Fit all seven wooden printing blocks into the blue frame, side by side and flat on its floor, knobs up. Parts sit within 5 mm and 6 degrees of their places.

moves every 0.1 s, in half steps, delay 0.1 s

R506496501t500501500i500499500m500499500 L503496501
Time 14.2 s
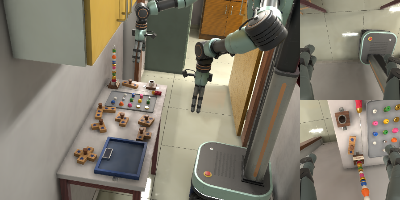C532 R496686654500600500475500403126t500425646i512574647m488574647e569598668 L562686548500600500525500597126t500575645i512426647m488426647e594584490

R509500511501502497500t500509500i500491500m500491500 L503496505501498502500e511510498
R514508527501502494500t500512500i500488500m500488500 L500494512503494505500e526528496
R521512541503504493500t500511499i500489499m500489499e516550511 L498492520504490507500e545548496
R528514549502506492500t500508499i500490499m500490499 L498490523504488507500
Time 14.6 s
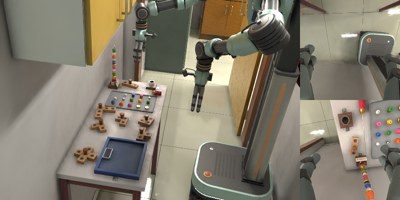C532 R497688658503600501474502403111t500435646i512563647m488563647e570601669 L561686549498600501522499598126t500575645i512426647m488426647e596586489

R533514553502506492500t500506500i500489500m500489500 L497490525506486506500
R532512551502504492500t500506500i500488500m500488500 L495490526506486506500
R536514558500506493500t500506500i500488500m500488500 L493492530507482507500
R543514565499508494500t500507500i500488500m500488500 L491490539507478507500
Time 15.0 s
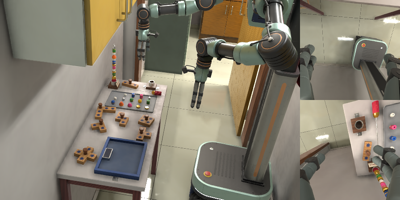C532 R504692671510600502470505405086t500445646i512548647m488548647e577618673 L559684556492600506509494599126t500575645i512426647m488426647e610604491

R551516574499508494500t500508500i500488500m500488500 L491488543509476506500
R557516580498506497500t500509500i500488500m500488500 L490488549510472505500
R562516584497506502500t500509500i500488500m500488500 L487488551509470504500
R566516586498506508500t500509500i500488500m500488500 L485484559510468501500
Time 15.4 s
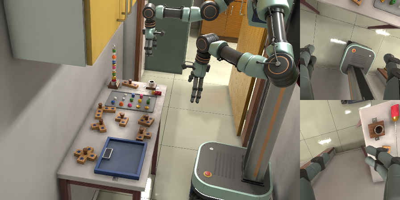C532 R515695685512599500465504406065t500453646i512536647m488536647e585629678 L557682565487599511491488599126t500575645i512426647m488426647e619622500

R571516590500504514500t500509500i500488500m500488500 L485482566511466498500
R561514580502500515500t500511500i500495500m500495500 L484476573513466494500
R541508555503500512500t500512500i500495500m500495500 L488470578514468492500
R520504528503500508500t500512500i500497500m500497500 L489474566511474491500
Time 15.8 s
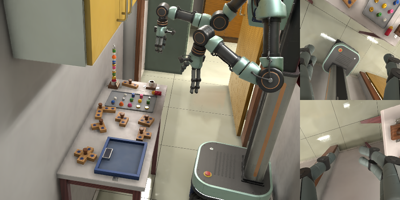C532 R528699704501600500463500407040t500467646i512524647m488524647e605645687 L552677582487598517464479591126t500575645i512426647m488426647e625651538

R508500509t500502500i500499500m500499500 L494480546507484493500
Rt500509498i500491498m500491498 L499488524504492495500
Rt500505500i500499500m500499500 L500494507
Rt500509498i500494499m500494499
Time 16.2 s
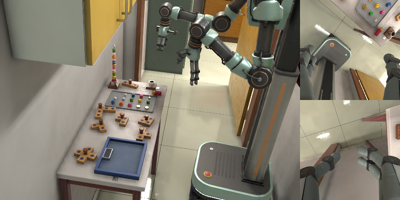C532 R529699706500600500463500407025t500476645i512518646m488518646e606646687 L551674589490598520456478587126t500575645i512426647m488426647e623655553

R502498499t500517494i500488496m500488496
Rt500500501i500502501m500502501
hold
hold
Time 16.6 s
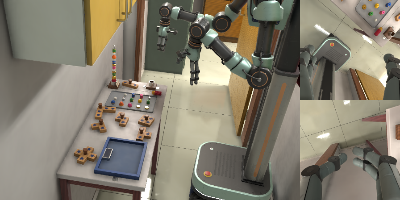C532 R529699705500600500463500407019t500482645i512517646m488517646e606646687 L551674589490597520456478587126t500575645i512426647m488426647e623655552

L504498500
Ri500502500m500502500
hold
L502498499
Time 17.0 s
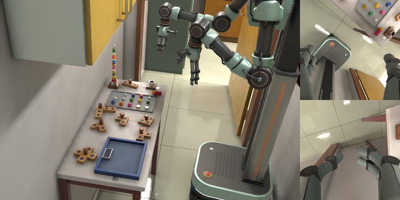C532 R529699705500600500463500407025t500478646i512521647m488521647e606646687 L551674589489597520456478587126t500575645i512426647m488426647e623655553

hold
B500501500
B503506503
B508515509
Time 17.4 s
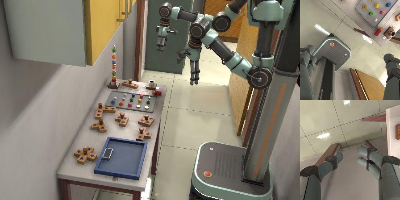C532 R529699705500600500463500407026t500478646i512521647m488521647e606646687 L551674588489598520456478587126t500575645i512426647m488426647e623655552

B513526515
B518536520
B521543524
B524550528
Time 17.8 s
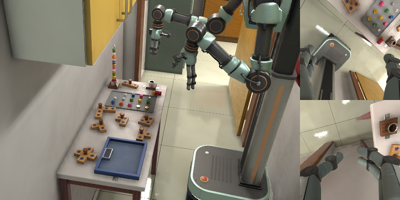C532 R516699689500600500468500405026t500478646i512521647m488521647e596646677 L544674573488598519451478585126t500575645i512426647m488426647e618655542

B526555530
B528558532
B528559533
B527557532
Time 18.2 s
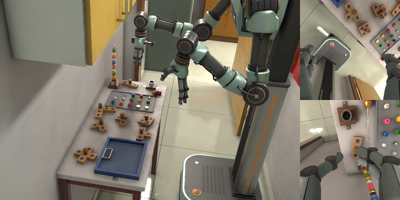C532 R490699650500600500478500402026t500478646i512521647m488521647e569646644 L530674538487598518443478579126t500575645i512426647m488426647e607655513

B526554530
B525551529
B522544525
B518537521
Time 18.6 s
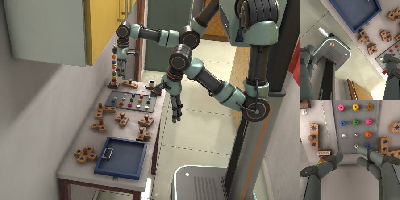C532 R472699616500600500487500401026t500478646i512521647m488521647e551646617 L522674508485597517436478573126t500575645i512426647m488426647e601655490

B513528515
B509518510
B505508505
hold
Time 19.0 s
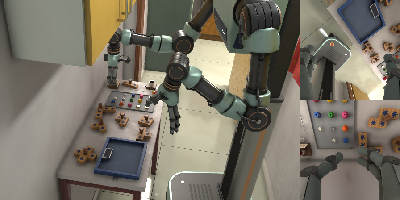C532 R466699602500600501490501400026t500478646i512521647m488521647e545646607 L520674496484597516433477571126t500575645i512426647m488426647e599655482

hold
hold
hold
hold
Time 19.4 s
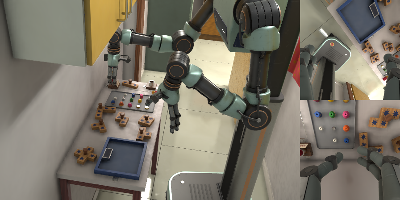C532 R466699604500600500490500400026t500478646i512521647m488521647e545646607 L520674497484598516434478571126t500575645i512426647m488426647e598655482

hold
hold
hold
R512504516
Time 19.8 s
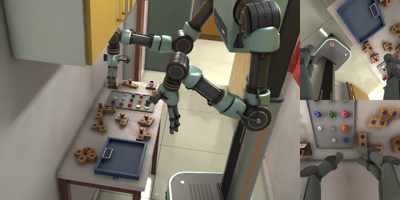C532 R466699603500600500490500400026t500478646i512521647m488521647e545646607 L520674497484597516434478571126t500575645i512426647m488426647e598655482

R522510531500498500500
R533518553500496500500
R542522571500494500500
R544526581500494500500
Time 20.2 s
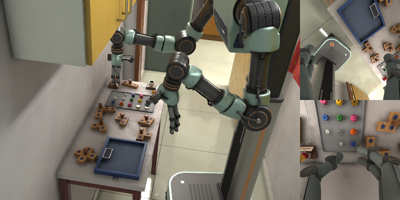C532 R471702611500600500492500400026t500478646i512521647m488521647e549648612 L520674497484597516434478571126t500575645i512426647m488426647e598655482

R545528587500494500500
R541528588500494500500
R537528590500492500500
R528528591500492500500
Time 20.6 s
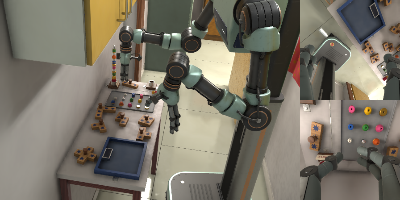C532 R480709631500600500497500400026t500478646i512521647m488521647e558651627 L520674497484597516434478571126t500575645i512426647m488426647e598655482

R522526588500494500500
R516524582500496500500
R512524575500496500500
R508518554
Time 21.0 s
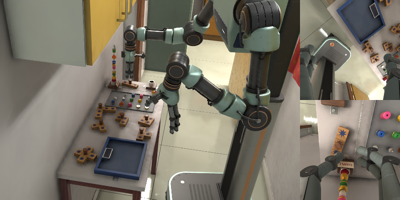C532 R484716652500600500502500400026t500478646i512521647m488521647e562647643 L520674497484597516434478571126t500575645i512426647m488426647e598655482

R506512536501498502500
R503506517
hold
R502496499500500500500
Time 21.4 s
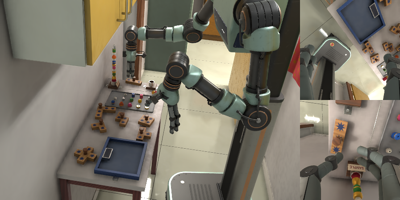C532 R484718657500600500503500400026t500478646i512521647m488521647e562646646 L520674497484597516434478571126t500575645i512426647m488426647e598655482

hold
R503498501
R507500507
R512502516
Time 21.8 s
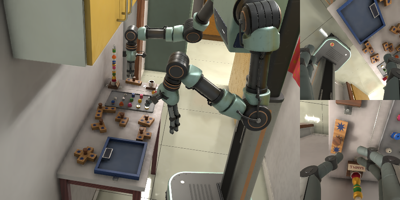C532 R485718657500600500503500400026t500478646i512521647m488521647e562646647 L520674497484597516434478571126t500575645i512426647m488426647e598655482

R519504526
R522506531
R519508526
R514506519
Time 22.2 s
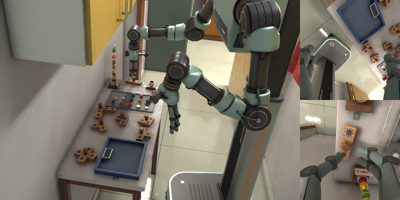C532 R488719663500600500503500400026t500478646i512521647m488521647e565644650 L520674497484597516434478571126t500575645i512426647m488426647e598655482

R505502508
hold
R502498499
hold
R503500501
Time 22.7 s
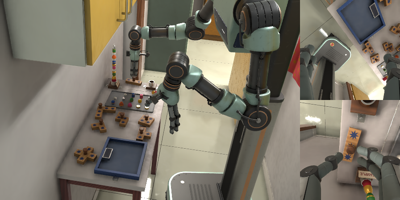C532 R489720665500600500503500400026t500478646i512521647m488521647e566644651 L520674497485598516434478571126t500575645i512426647m488426647e598655482

R502512499
R502526499t500501500
R502528499t500505498i500496499m500496499
R503522498t500504500i500496500m500496500
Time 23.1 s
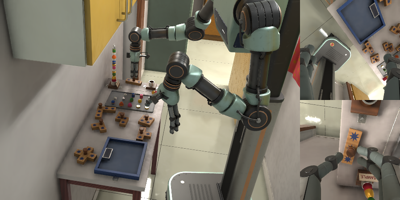C532 R489723665500600500503500400026t500478646i512521647m488521647e565644650 L520674497484597516434478571126t500575645i512426647m488426647e598655482

R502510499t500505500i500495500m500495500
R502502499i500496500m500496500
R502500499t500505500i500495500m500495500
Rt500505500i500495500m500495500
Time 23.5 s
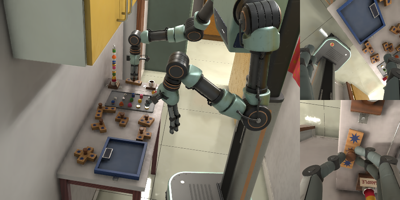C532 R489727665500600500503500400016t500484645i512516646m488516646e564645649 L520674497484597516434478571126t500575645i512426647m488426647e598655482

Rt500499500i500495500m500501500
Rt500504498i500498499m500497499
Rt500510495i500494497m500493497
Rt500513495i500493497m500491497
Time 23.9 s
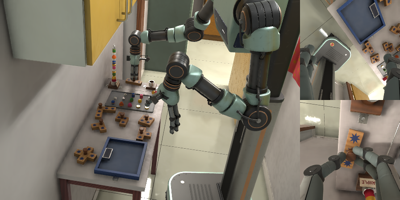C532 R489727665500600500503500400013t500485646i512513647m488515647e564645649 L520674497484597516434478571126t500575645i512426647m488426647e598655482

Ri500493497
Rt500510496m500491497
hold
hold
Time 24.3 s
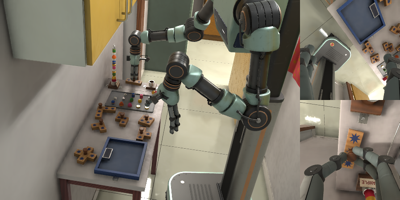C532 R489727665500600500503500400010t500487645i512513646m488514646e564645649 L520674497484597516434478571126t500575645i512426647m488426647e598655482

hold
hold
R502496499t500511496i500492497
Rt500511495m500490496
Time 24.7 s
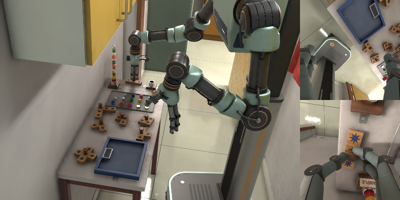C532 R489727665500600500503500400010t500487645i512513646m488514646e564645649 L520674497484597516434478571126t500575645i512426647m488426647e598655482

R502496499
Rt500512495i500491497m500489496
Ri500491496
R502494499
R502476499i500490496
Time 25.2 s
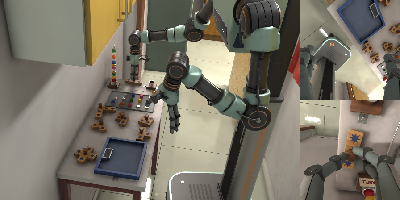C532 R489726665500600500503500400010t500487645i512513646m488514646e564645649 L520674497484597516434478571126t500575645i512426647m488426647e598655482

R502456499t500513494m500488495
R501446494500504500500
R499444487500508500500t500514494i500490496m500487495
R490448469500512500500
